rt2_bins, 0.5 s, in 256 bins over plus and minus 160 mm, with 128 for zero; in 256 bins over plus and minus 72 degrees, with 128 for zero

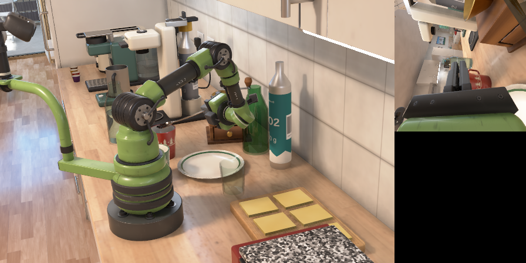R 407 29 147, 53 84 -12, 25 -28 -93, 3. Camera -893 -658 653, 81 46 -37, 47 -88 -7

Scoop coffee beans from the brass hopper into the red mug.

0 118 147 150 94 117 125 254
